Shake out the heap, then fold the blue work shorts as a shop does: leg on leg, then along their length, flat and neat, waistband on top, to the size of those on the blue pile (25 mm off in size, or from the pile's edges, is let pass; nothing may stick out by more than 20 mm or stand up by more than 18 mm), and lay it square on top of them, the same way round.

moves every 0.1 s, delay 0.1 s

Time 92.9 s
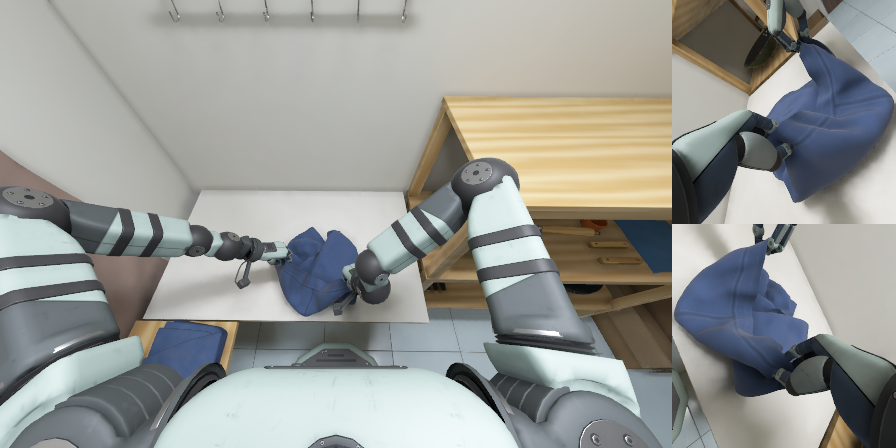C557 R510665303505599486467515593000t513541601i518553606m501549605r490543602e558566309 L457665322500600501410500456000t513456599i519449605m503453604r490457602e395563289 E500556

Le484524486
Le486521487
R501497500501500500500 L499496500500498500500e489517488
R503488505503501500500 L495487501501493499500e490505486
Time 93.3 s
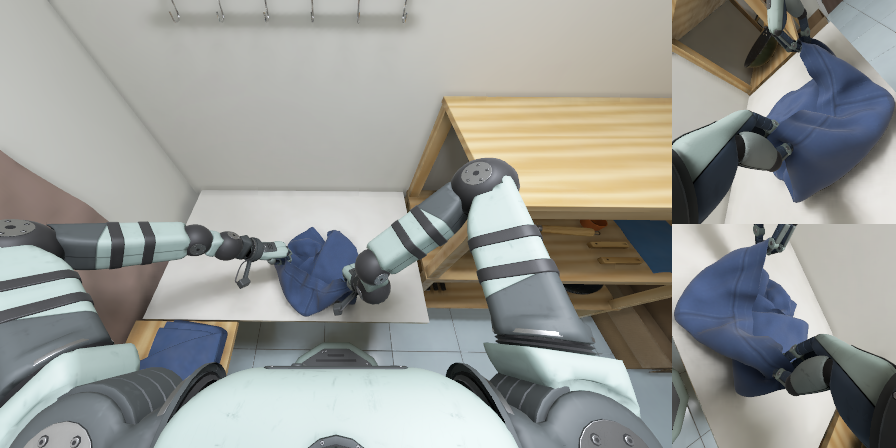C557 R510665303505599486467515593000t513541601i518553606m501549605r490543602e558566309 L457665322500600500411500455000t513456599i519449605m503453604r490457602e389572283 E500556

R505479509504502500500 L492479502502488499500
R506474511505503501500 L490475503503486498500
R506474511505503501500 L490475502502486498500
R506475512505503501500 L490475502502486498500
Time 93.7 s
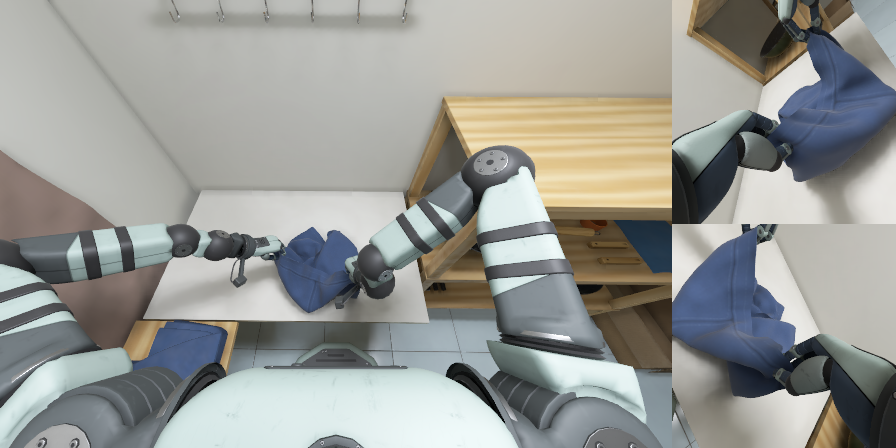C557 R512656308503600493470508595000t513541601i518553606m501549605r490543602e559558308 L452656324502600503420504440000t513456599i519449605m502453604r490457602e383570275 E500556

R506476511505503501500 L490475503502486498500
R507476511505503502500 L489476502502487498500
R506475511505503502500e512484493 L490475502502487499500
R506475511505503501500 L490475502503486499500
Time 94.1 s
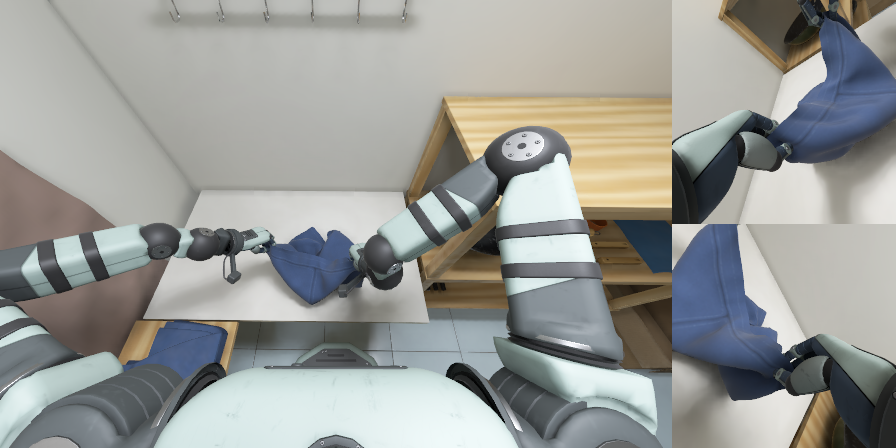C557 R515646314501600499474501597000t513541601i518553606m501549605r490543602e563550305 L448646325504600507434508426000t513456599i519449605m502453604r490457602e379568266 E500556

R507476511505503501500 L490475502503486498500
R506475511505503502500 L489476502502486498500
R506475511505503501500 L489475503502486498500
R506475511504503501500 L490475503502486498500
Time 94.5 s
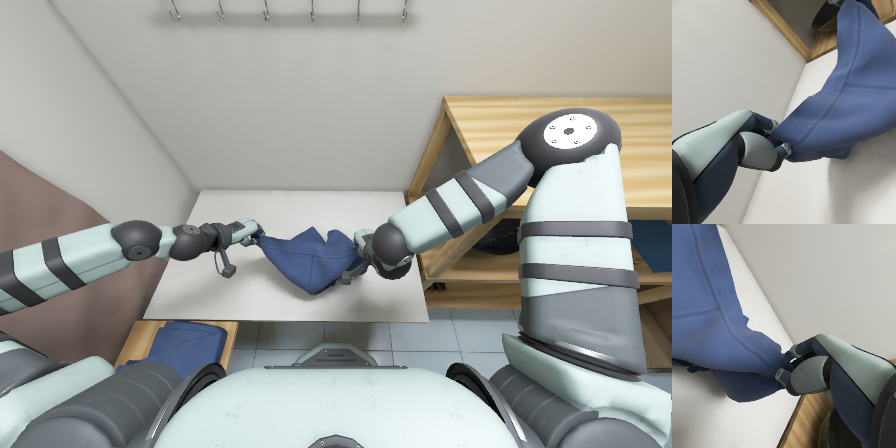C557 R517635319500600506479494597000t513541601i518553606m501549605r490543602e566542302 L443636327506599511450513414000t513456599i520449605m502453604r490457602e376567259 E500556

R506476511504503501500 L491476502503488499500
R504477509505502501500 L495476503503492499500
R503477507506501501500 L499476504504496499500
R502474507506501501500e507488491 L500474505505497499500
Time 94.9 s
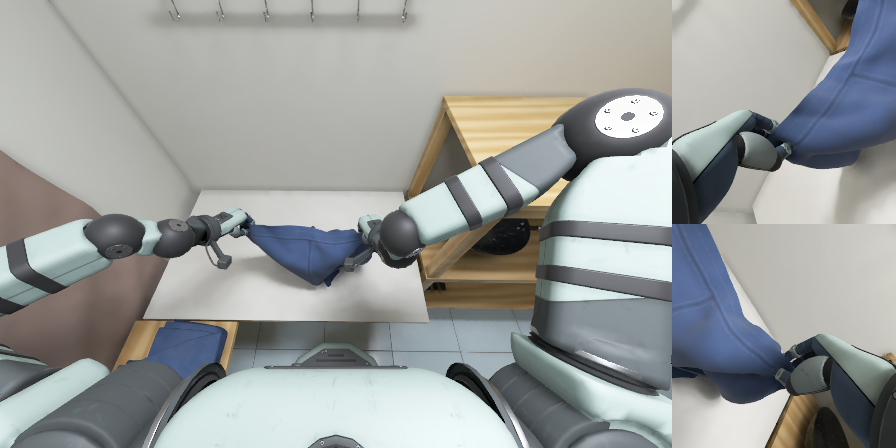C557 R518626323498599513481487597000t513541601i518553606m501549605r490543602e569535297 L440626329506598516462518409000t513456599i520449605m502453604r490457602e375566256 E500556

R502470508507501501500 L500470506506497499500
R502467508508501501500 L500467507507497499500
R503464509509502501500 L500464508508496498500
R503461511509502502500 L500462508508496498500
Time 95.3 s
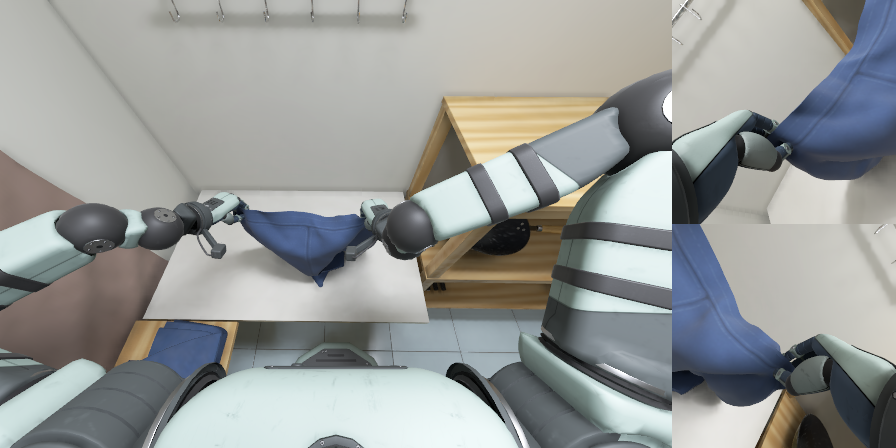C557 R519615327498597522483478596000t513541601i518553606m501549605r490543603e571530293 L440615332507597525466526410000t513456599i520449605m502453604r490457602e375564254 E500556

R503460511509501502500 L500460509508496498500
R503459512509501502500e513488483 L501458509509496498500
R503458512510502501500e511489485 L501457510509495498500
R503457513510502501500 L500456510509495498500
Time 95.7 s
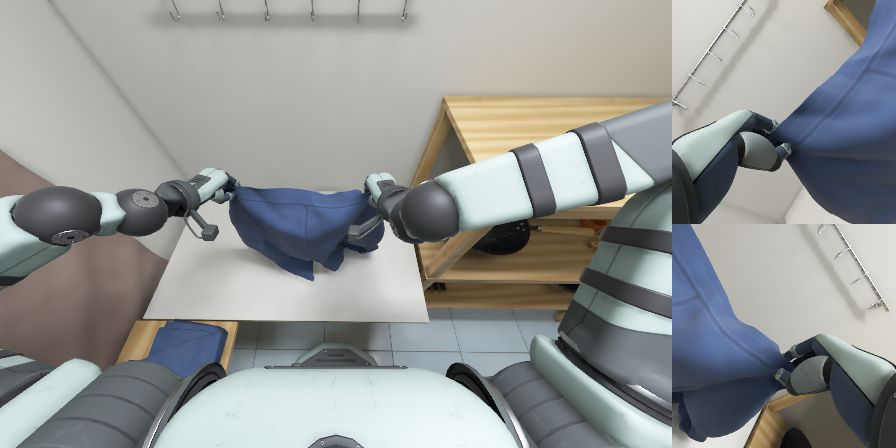C557 R520596334496593537486463592000t513541601i518553606m501550605r490544603e576522284 L440596337509592538473539412000t513456599i520449605m502453604r490457602e376560254 E500556

R503456513511502501500 L500456510509495498500
R503456512511501502500 L500456509510495498500m502512494
R503457512510501502500 L500457509510495498500
R503459512510502502500 L501458509509496497500e504490505
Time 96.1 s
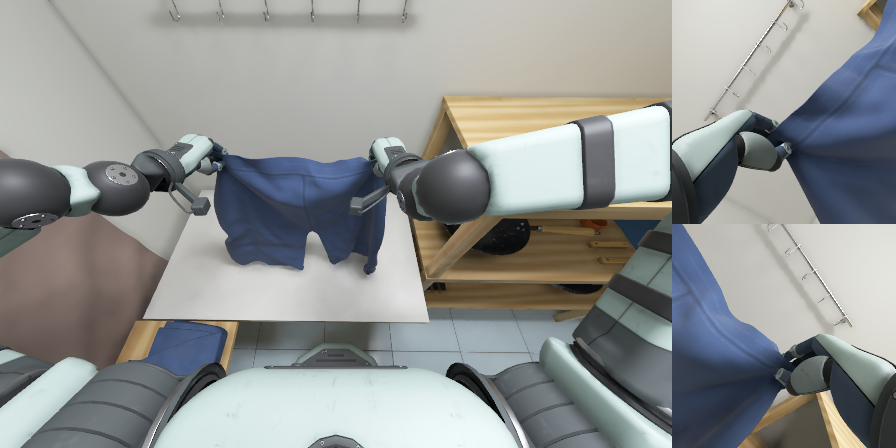C557 R520578340495587550489450586000t513542600i518553606m501550605r490544603e580518277 L439578343508586551481551416000t514456599i520449605m505452605r490457602e377554255 E500556

R503460512510502501500 L501460509509496498500e505491507
R502462511509501501500 L500463509508496498500
R502464510508501501500 L500464508508496498500
R503467509508501502500 L501466507507497498500
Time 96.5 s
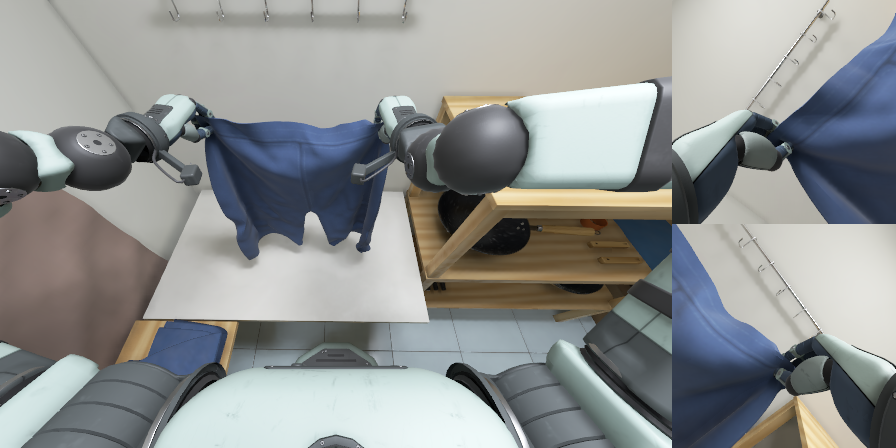C557 R521562345495580560491439579000t513542600i518553606m501550605r490544603e582516273 L439562347508579561487561422000t514456599i520449605m505452605r490457602e379549257 E500556

R503470507508501502500e504500498 L501469506507497498500
R503474506507501501500 L501473505506497499500
R502479505505501500500 L501479504505498499500
R501488503 L500488501
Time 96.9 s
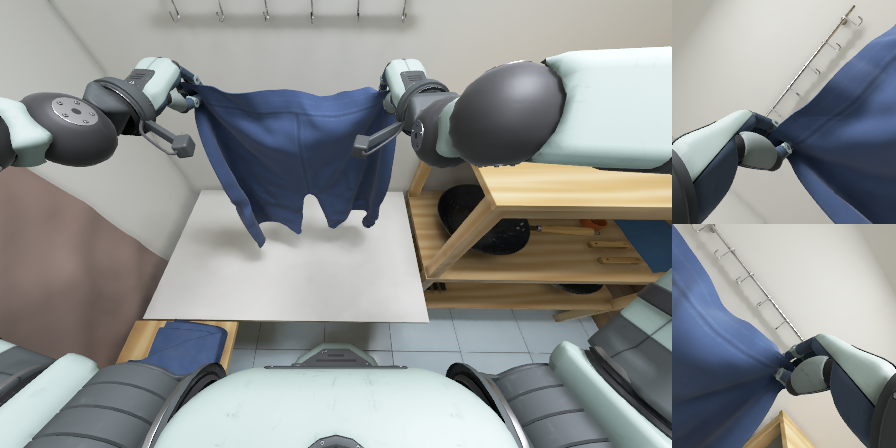C557 R521551349495573568493432573000t513542600i518553606m501550605r490544603e583516271 L439551350507574567492568427000t514456599i520449605m505452605r490457602e381545258 E500556

hold
R501499498
hold
hold
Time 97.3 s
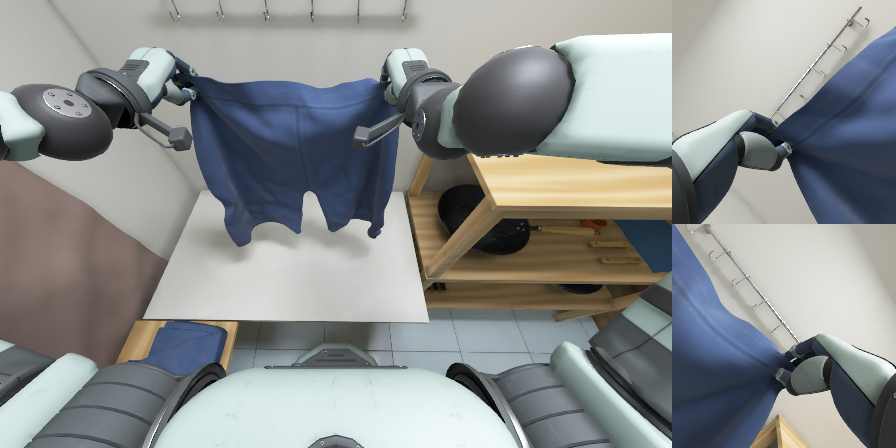C557 R522550349495573568493432573000t513542600i518553606m501550605r490544603e583516271 L439550350508573568492568427000t514456599i520449605m505452605r490457602e381545258 E500556

L502499499 E508490
E523472
E536457
E535458
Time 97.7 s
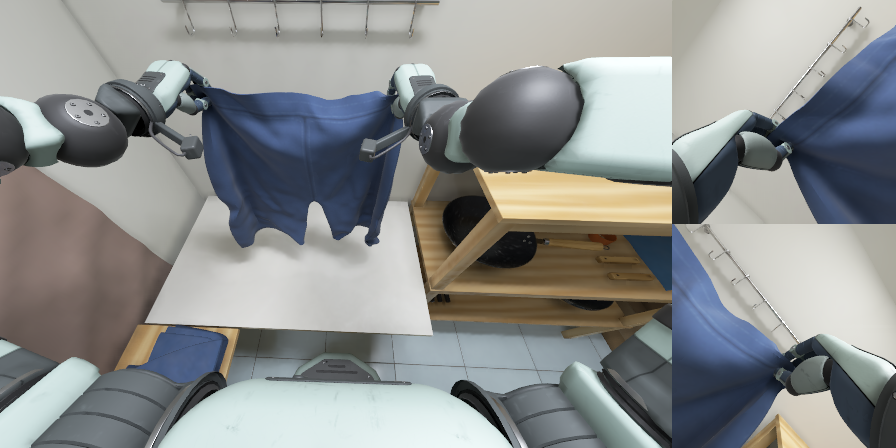C553 R527551347498573568497432573000t513542600i518553606m501550605r490544603e585517266 L445551352511573567489568428000t514456599i520449605m505452605r490457602e383546263 E503553

hold
hold
hold
hold
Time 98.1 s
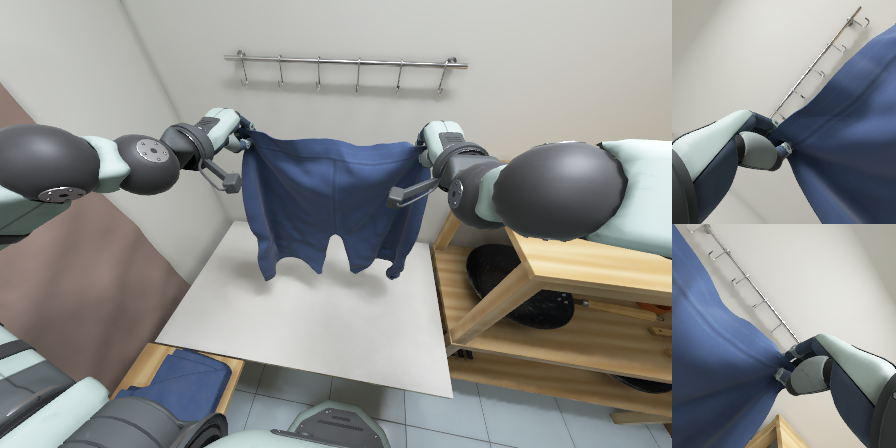C546 R539553342505573568504432573000t513542600i518553606m501550605r490544603e588519256 L457554356518573566481568429000t514456599i520449605m505452605r490457602e386548273 E509546

hold
hold
hold
hold
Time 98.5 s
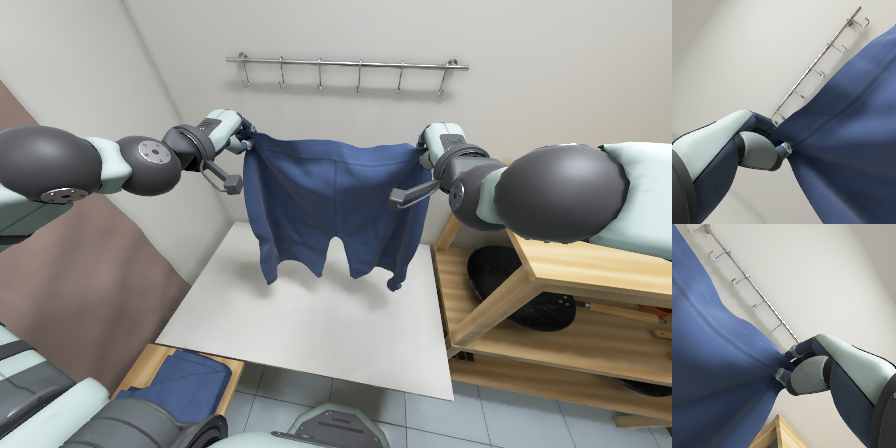C546 R539554342505573568504432573000t513542600i518553606m501550605r490544603e588519256 L457554356518573566481568429000t514456599i520449605m505452605r490457602e386548273 E509546

hold
hold
hold
hold
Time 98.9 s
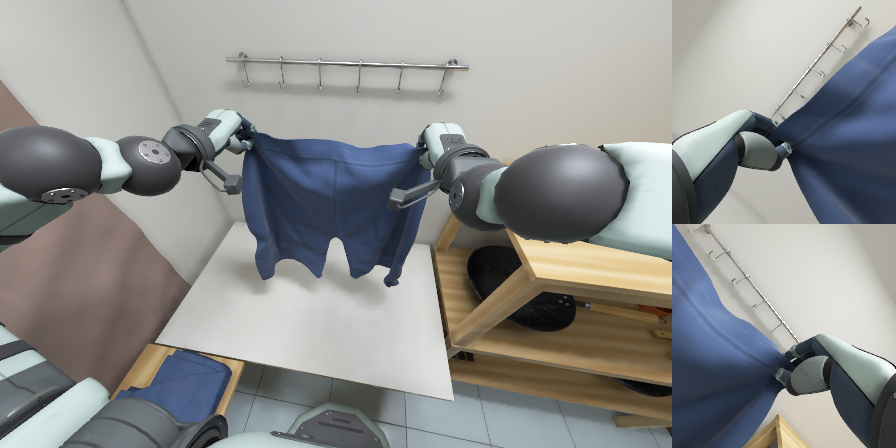C546 R539554342505573568504432573000t513542600i518553606m501550605r490544603e588519256 L457554356518573566481568429000t514456599i520449605m505452605r490457602e386548273 E509546

hold
hold
hold
hold
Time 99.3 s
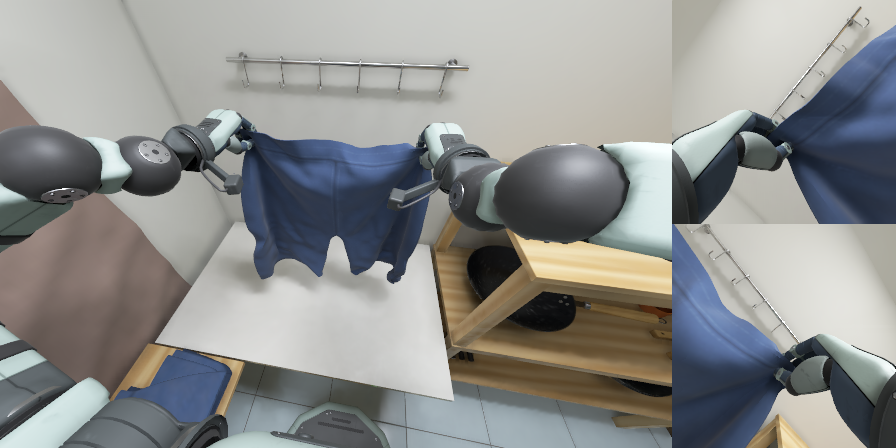C546 R539554342505573568504432573000t513542600i518553606m501550605r490544603e588519256 L457554356518573566481568429000t514456599i520449605m505452605r490457602e386548273 E509546

hold
hold
hold
hold
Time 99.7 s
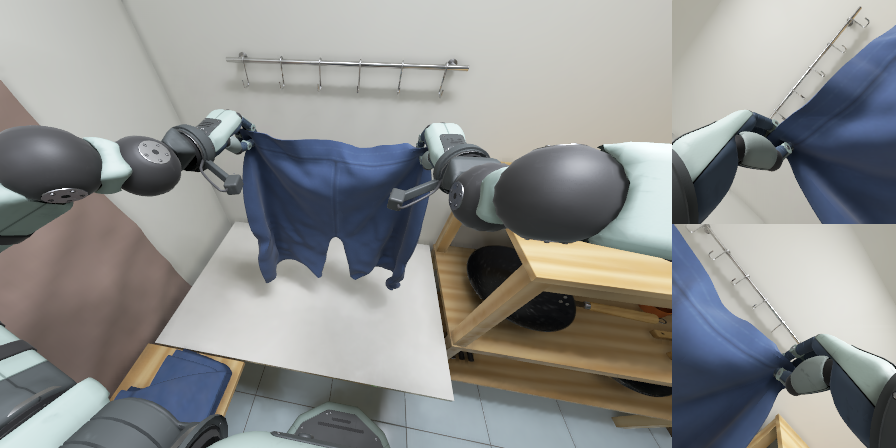C546 R539554342505573568504432573000t513542600i518553606m501550605r490544603e588519256 L457554356518573566481568429000t514456599i520449605m505452605r490457602e386548273 E509546

hold
hold
hold
hold
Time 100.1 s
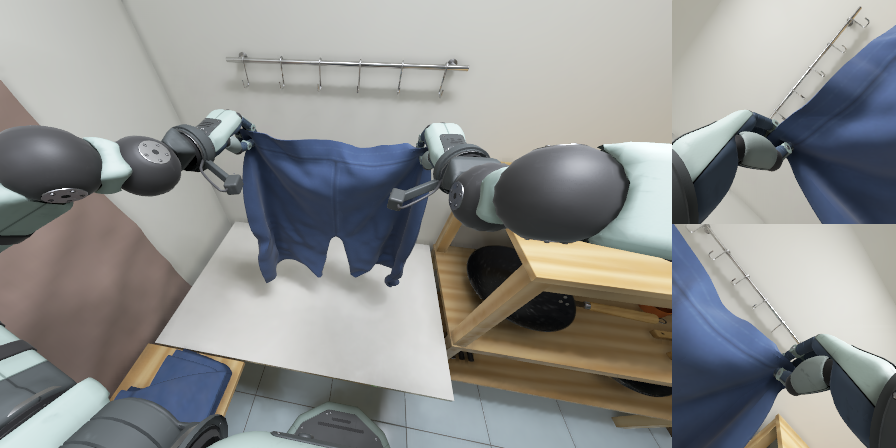C546 R539554342505573568504432573000t513542600i518553606m501550605r490544603e588519256 L457554356518573566481568429000t514456599i520449605m505452605r490457602e386548273 E509546

hold
hold
hold
hold
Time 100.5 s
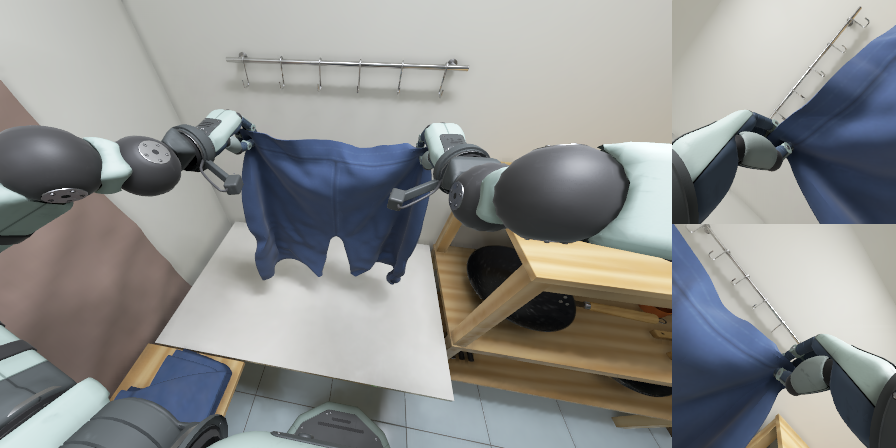C546 R539554342505573568504432573000t513542600i518553606m501550605r490544603e588519256 L457554356518573566481568429000t514456599i520449605m505452605r490457602e386548273 E509546

hold
hold
hold
hold
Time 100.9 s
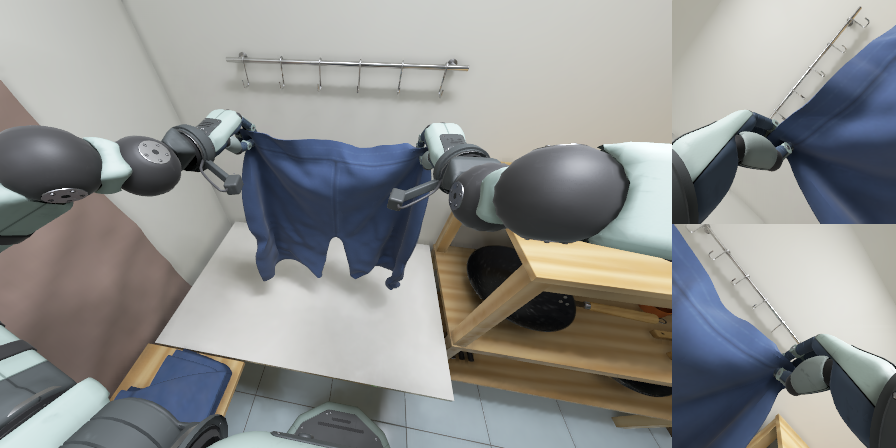C546 R539554342505573568504432573000t513542600i518553606m501550605r490544603e588519256 L457554356518573566481568429000t514456599i520449605m505452605r490457602e386548273 E509546

hold
hold
hold
hold
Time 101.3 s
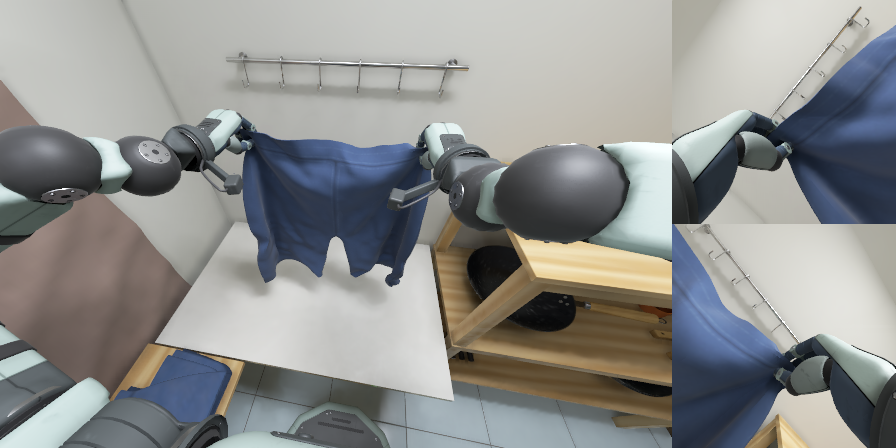C546 R539554342505573568504432573000t513542600i518553606m501550605r490544603e588519256 L457554356518573566481568429000t514456599i520449605m505452605r490457602e386548273 E509546

hold
hold
hold
hold
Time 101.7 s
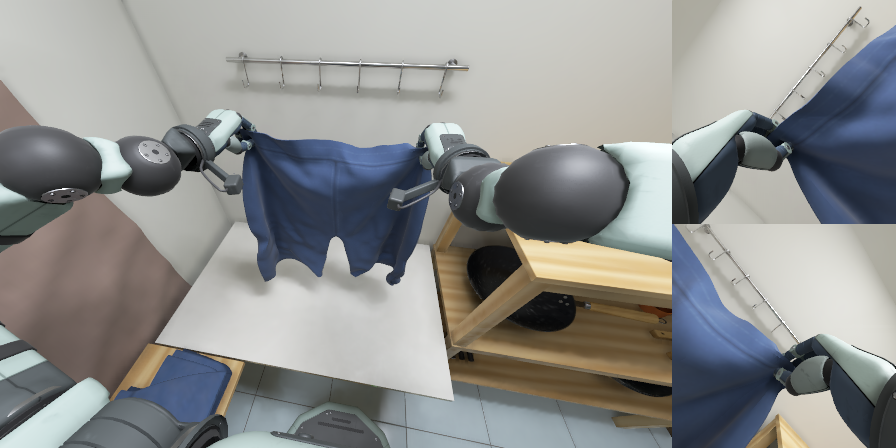C546 R539554342505573568504432573000t513542600i518553606m501550605r490544603e588519256 L457554356518573566481568429000t514456599i520449605m505452605r490457602e386548273 E509546

hold
hold
hold
hold
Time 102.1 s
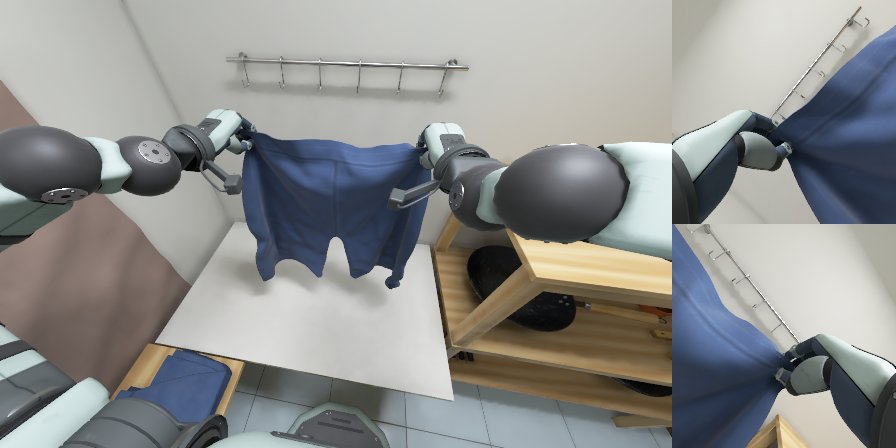C546 R539554342505573568504432573000t513542600i518553606m501550605r490544603e588519256 L457554356518573566481568429000t514456599i520449605m505452605r490457602e386548273 E509546

R502508488495500501500 L496508489495499502500
R504516480490500502500 L492515482490499503500
R504512483492500502500 L493512484492500502500
R503494496500500501500 L498494496500500500500
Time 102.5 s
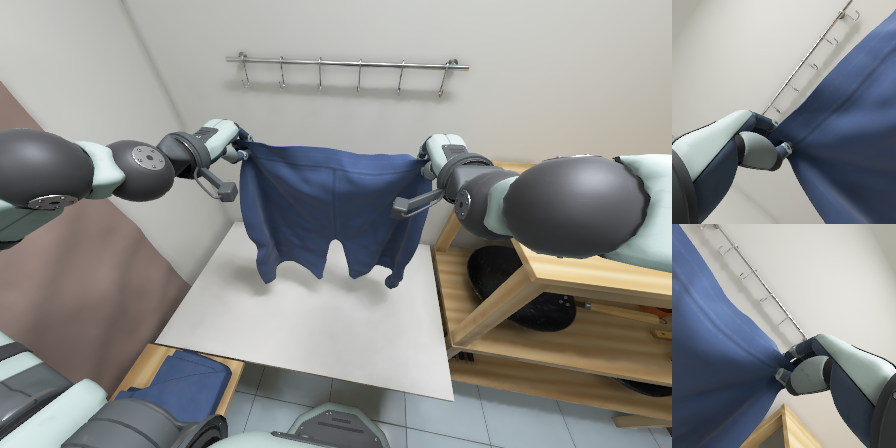C546 R540558337503579561505439579000t513542600i518553606m501550605r490544603e589519254 L455558351516579559480561423000t514456599i520449605m505452605r490457602e385549271 E509546

R504442525518499499500 L506441525518501495500
R508398548534500498500e505505502 L510396548533501491500e514488516
R511416538528501498500e504505504 L506415538527499493500e513491515
R507474511509501499500m503486493 L502474511509499498500
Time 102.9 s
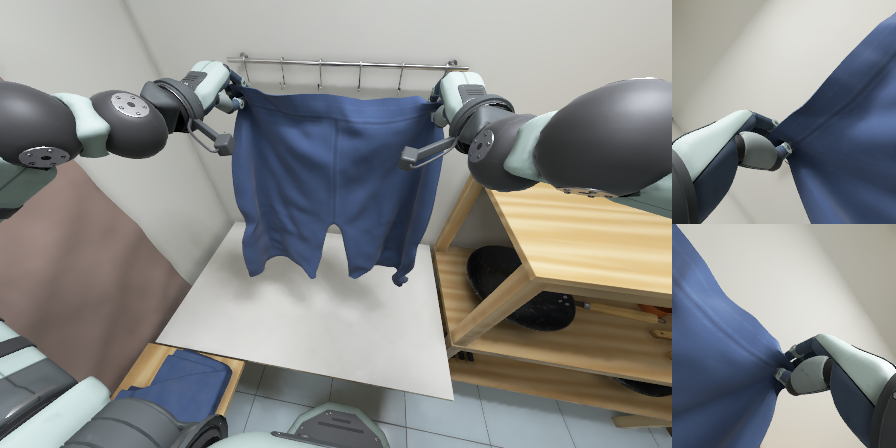C546 R542529351505556583504417556000t513542600i518553606m501550605r490544603e591520254 L457529365521556580486583445000t514456599i520449605m505452605r490457602e390545275 E509546

R496551473484499501500 L498551473485500504500
R490599447468499502500t506528480 L492600448468500508500
R494579455474501502500 L490580456474499507500
R499522485491501501500 L496522486492499502500
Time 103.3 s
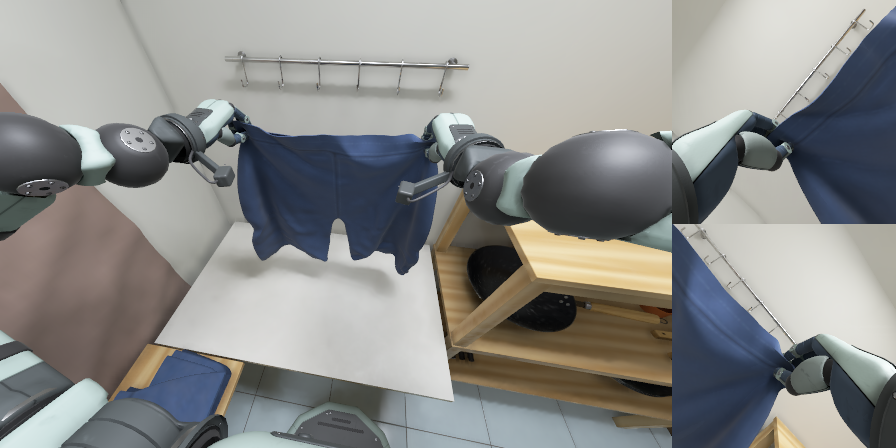C546 R539557337503578563505437578000t513542600i518553606m502550606r490544603e590519254 L455557351516578560480562425000t514456599i520449605m505452605r490457602e386549272 E509546

R505448527516500499500e503502502 L506446526516500496500
R511399551533500498500e504505504 L512398550532501492500
R512416539528501499500i498471486e503504504 L508415538527500493500
R506472509510501500500 L502472509509499498500
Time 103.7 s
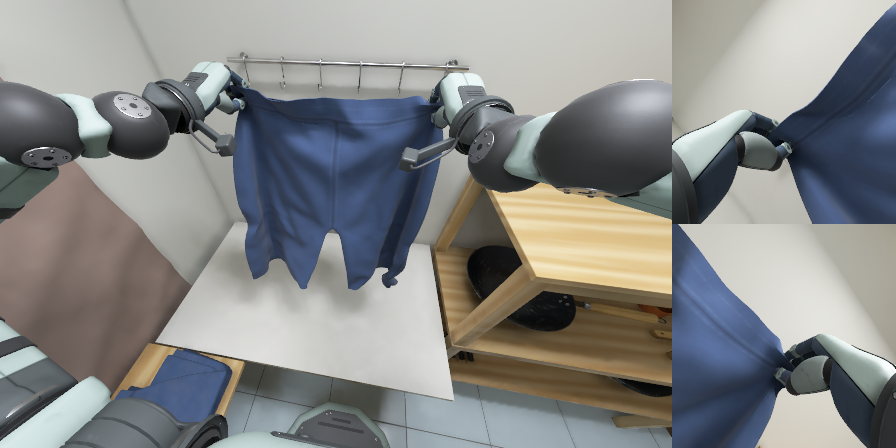C546 R542529351504557582504418556000t513542600i518553606m502551606r490544603e591520254 L457529365521557580486582445000t514456599i520449605m505452605r490457602e389545275 E509546

R494549471484500501500 L496549471485500504500
R489598447467499502500 L491599448469500508500
R493580456474500501500 L490580457474499507500
R500523487492501500500 L497523487492499502500
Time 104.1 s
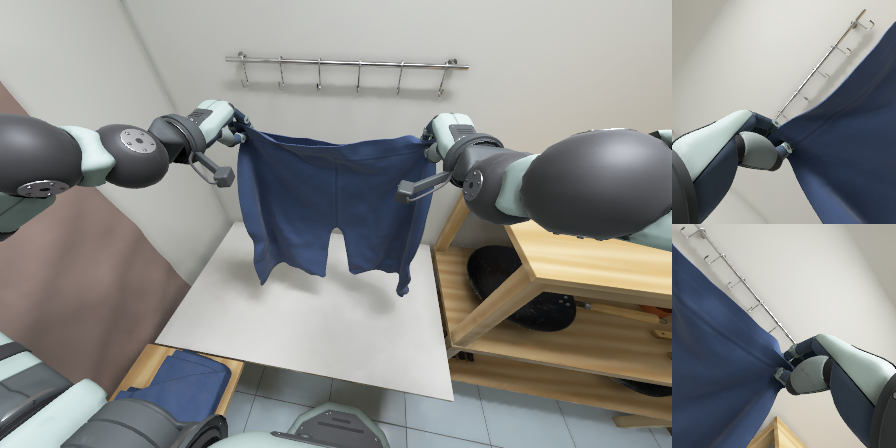C546 R539555339503577564504436577000t514542601i519552606m502551606r490544603e591520254 L455555352516576562480564426000t514456599i520449605m505452605r490457602e386548272 E509546

R506447527516500499500t505529479e502502502 L507447526516501496500e507494510
R510398550533500498500e505505503 L512398549532501492500e514489517
R512416538528501499500 L508415538526500493500
R506472509510501500500 L502471509509499498500
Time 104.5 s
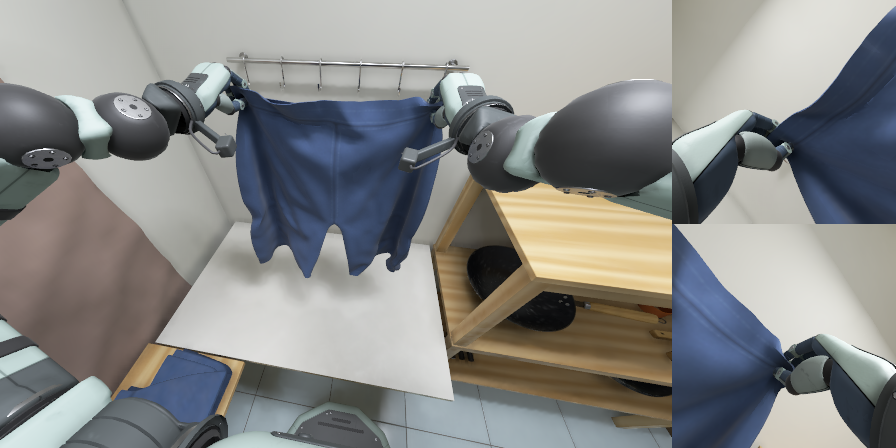C546 R541532350505558581504419558000t514542601i519553606m502551606r490544603e591520254 L457532364521558578485581444000t514456599i520449605m505452605r490457602e388546274 E509546

R494549471484499501500r500499500 L496549471485500504500
R489598447468499502500 L490599448469500508500
R494580456474501501500 L490581457474499507500
R500531484 L496531484490499503500
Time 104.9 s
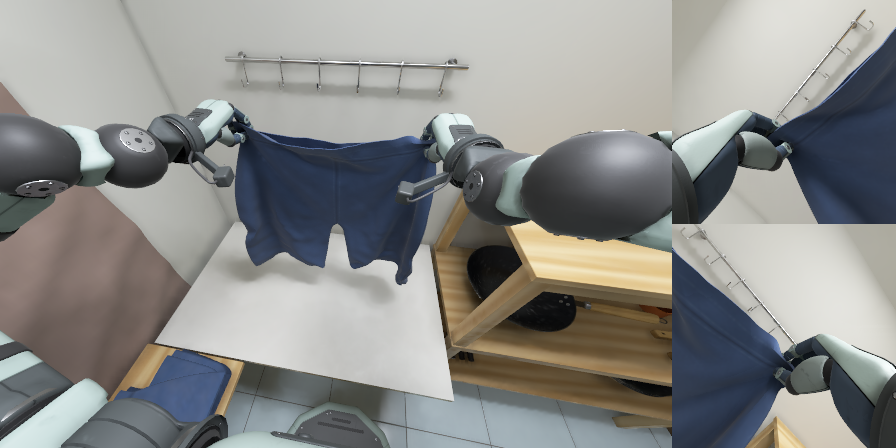C546 R540557338504578563504437578000t514542601i519552606m502551606r490543603e590520255 L455557351516578561480563425000t514456599i520449605m505452605r490457602e386549272 E509546

R504496508502500500500 L503495509503500499500
R506484518509500500500 L506484518508500498500
R504486513508500500500 L504486513507500498500
L501492502
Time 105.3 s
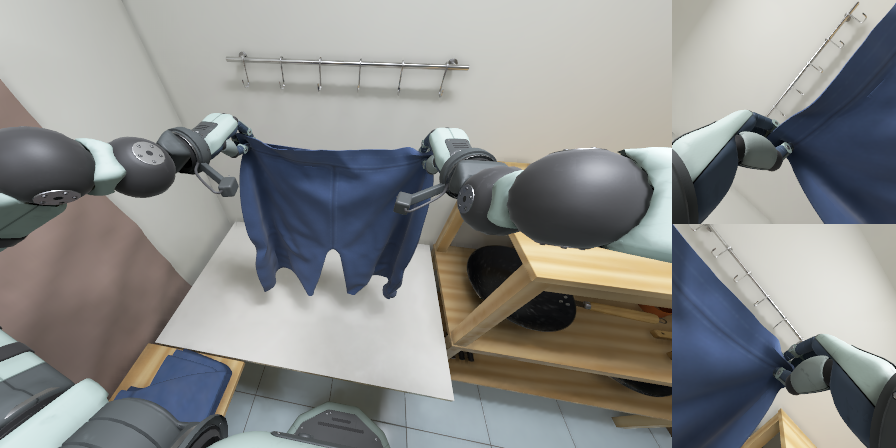C546 R540554342504574568505432573000t514542601i519552606m502551606r490543603e590520255 L456554356517574565481567429000t514456599i520449605m505452605r490457602e385549272 E509546

hold
R500497496
hold
hold
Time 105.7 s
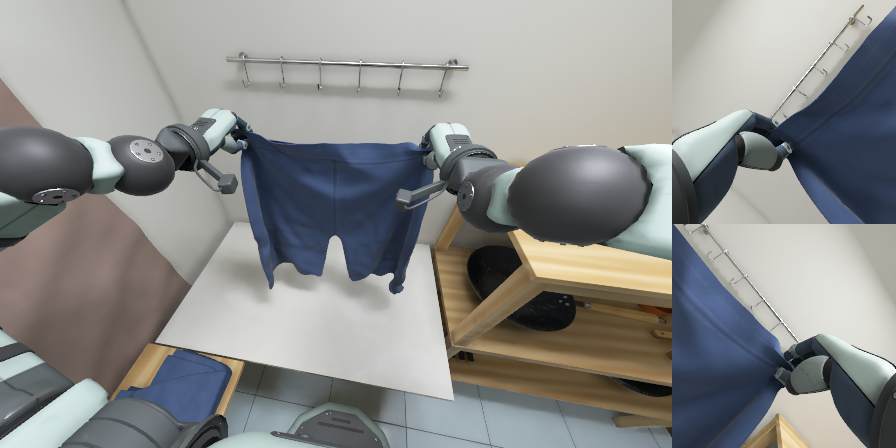C546 R540553342504573568504432573000t514542601i519552606m502551606r490543603e591520256 L455553356518573566482568429000t514456599i520449605m505452605r490457602e386550272 E509546

hold
L501499499
hold
hold
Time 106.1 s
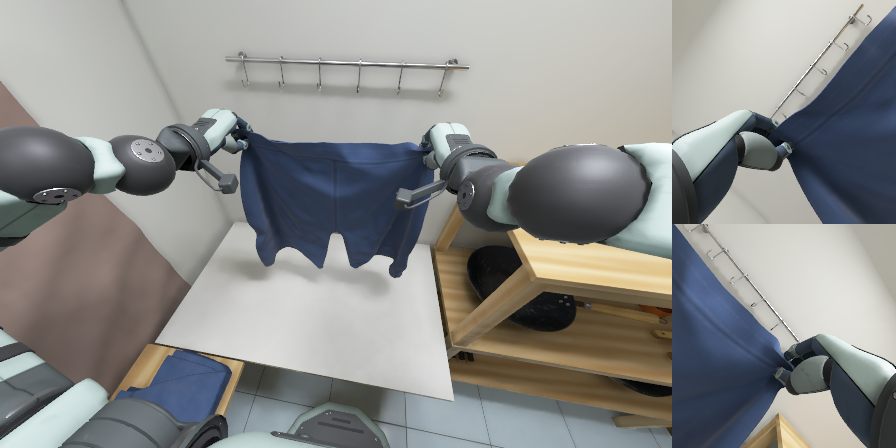C546 R540553342504573568505432573000t514542601i519552606m502551606r490543603e590520255 L455553356518573566482568429000t514456599i520449605m505452605r490457602e385549272 E509546

hold
hold
hold
hold
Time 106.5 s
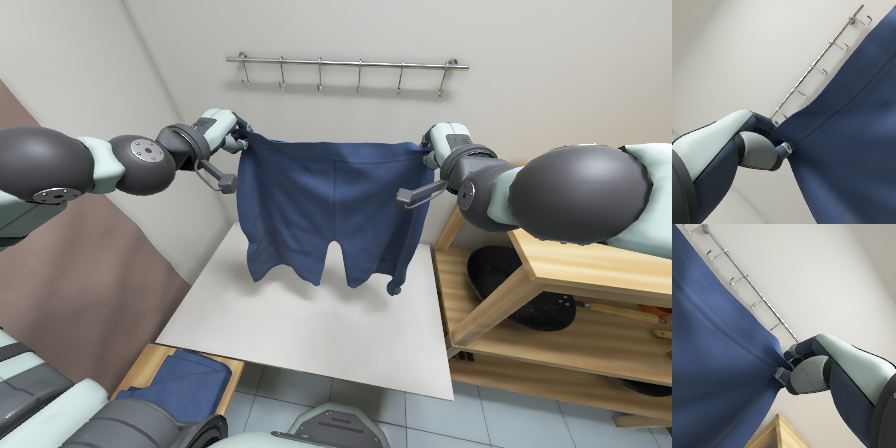C546 R540553342504573568504432573000t514542601i519552606m502551606r490543603e590520255 L455553356518573566482568429000t514456599i520449605m505452605r490457602e386549272 E509546

hold
hold
hold
hold
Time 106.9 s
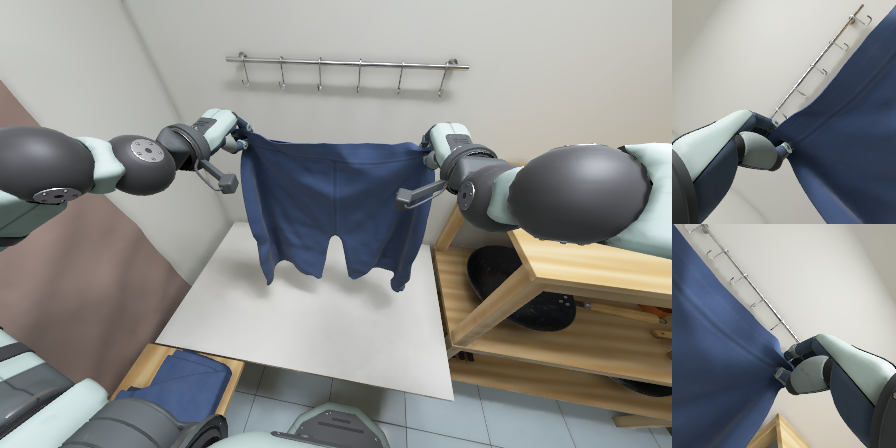C546 R540553342504573568505432573000t514542601i519552606m502551606r490543603e590520255 L455553356518573566482568429000t514456599i520449605m505452605r490457602e386549272 E509546

hold
hold
hold
hold
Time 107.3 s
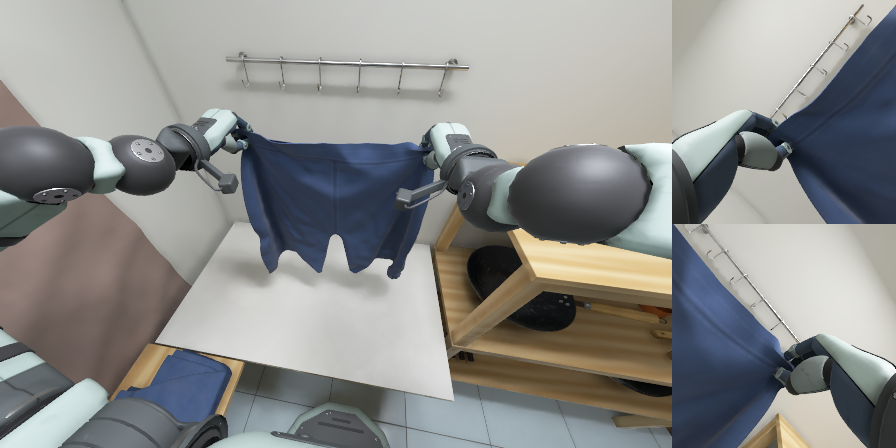C546 R540553342504573568504432573000t514542601i519552606m502551606r490543603e590520255 L455553356518573566482568429000t514456599i520449605m505452605r490457602e386549272 E509546

hold
hold
hold
L502499498
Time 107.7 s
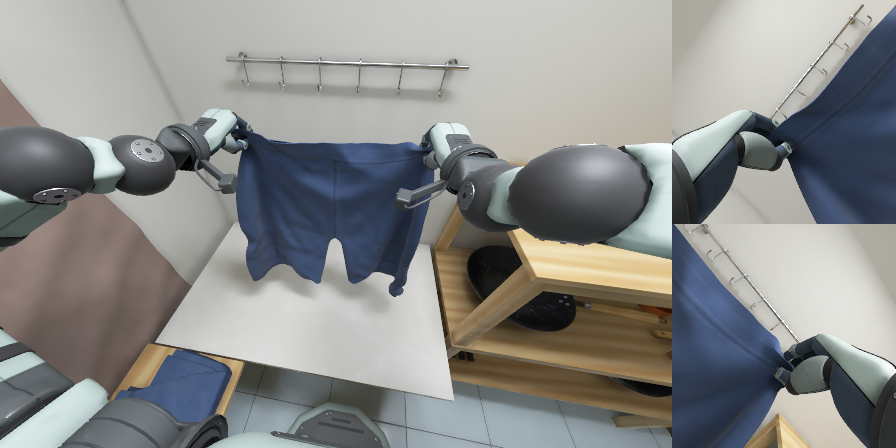C546 R540553342504573568504432573000t514542601i519552606m502551606r490543603e590520255 L455553356518573566482568429000t514456599i520449605m505452605r490457602e386549272 E509546

R503499498 L504499498 B500502500
R505499498 L505499498 B500504500
R507499498 L506499498 B499506500
R507499497 L507499498 B499508500
